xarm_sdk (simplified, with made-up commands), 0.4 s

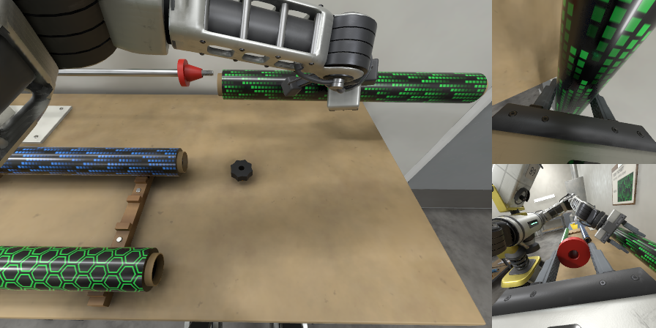R 324 -346 229, 2 100 0, 100 -2 0, 54. L 517 -208 145, 64 -44 -63, 69 -2 72, 58. Base. Head 0 51. Camera 117 -1 387, 63 0 -78, 0 -100 0
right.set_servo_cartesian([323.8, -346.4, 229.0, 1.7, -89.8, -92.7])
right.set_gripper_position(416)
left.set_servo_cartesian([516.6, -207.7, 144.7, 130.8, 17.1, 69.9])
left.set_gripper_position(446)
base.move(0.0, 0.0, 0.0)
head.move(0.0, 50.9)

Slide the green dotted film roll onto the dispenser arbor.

right.set_servo_cartesian([323.3, -346.1, 229.6, 18.2, -89.7, -109.1])
right.set_gripper_position(356)
left.set_servo_cartesian([565.3, -218.1, 148.1, 130.1, 17.0, 69.9])
left.set_gripper_position(370)
head.move(0.1, 50.8)
